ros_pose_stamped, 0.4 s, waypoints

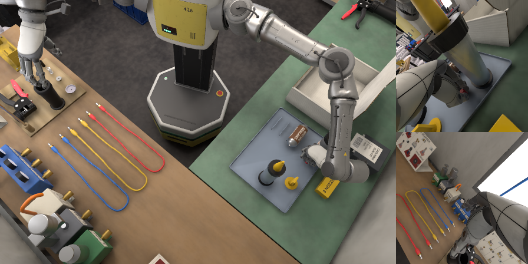R 542 -279 358, 0 0 -100, 100 0 0, 104, tips 9 -10 133, 25 112 135, 7 113 135, -11 113 131. L 446 661 25, 0 0 -100, 69 72 0, 4, tips 16 -37 134, 26 -56 136, 7 -60 135, -11 -43 67. Base. Camera 914 295 1057, -40 -9 -91, -29 96 3
right_pose: {position: {x: 0.5419, y: -0.2794, z: 0.3578}, orientation: {x: -0.707, y: -0.707, z: 0.001, w: 0.001}}
right_gripper: {position: 0.1037}
right_thumb: {thumb_x: 0.0088, thumb_y: -0.0100, thumb_z: 0.1331}
right_index: {index_x: 0.0249, index_y: 0.1122, index_z: 0.1349}
right_middle: {middle_x: 0.0065, middle_y: 0.1127, middle_z: 0.1353}
right_ring: {ring_x: -0.0114, ring_y: 0.1131, ring_z: 0.1313}
left_pose: {position: {x: 0.4462, y: 0.6611, z: 0.0248}, orientation: {x: -0.374, y: -0.927, z: 0.000, w: 0.002}}
left_gripper: {position: 0.0043}
left_thumb: {thumb_x: 0.0164, thumb_y: -0.0372, thumb_z: 0.1340}
left_index: {index_x: 0.0258, index_y: -0.0556, index_z: 0.1361}
left_middle: {middle_x: 0.0067, middle_y: -0.0598, middle_z: 0.1354}
left_ring: {ring_x: -0.0106, ring_y: -0.0433, ring_z: 0.0673}
base: {forward: 0.0000, left: 0.0000, turn_left: 0.000}

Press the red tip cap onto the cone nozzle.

right_pose: {position: {x: 0.5420, y: -0.2792, z: 0.3578}, orientation: {x: -0.707, y: -0.707, z: 0.000, w: 0.001}}
left_pose: {position: {x: 0.4494, y: 0.6563, z: 0.0914}, orientation: {x: -0.362, y: -0.932, z: 0.000, w: 0.001}}
left_gripper: {position: 0.0000}
left_thumb: {thumb_x: 0.0174, thumb_y: -0.0562, thumb_z: 0.1276}
left_index: {index_x: 0.0232, index_y: -0.0450, index_z: 0.1325}
left_middle: {middle_x: 0.0063, middle_y: -0.0507, middle_z: 0.1304}
left_ring: {ring_x: -0.0106, ring_y: -0.0443, ring_z: 0.0622}
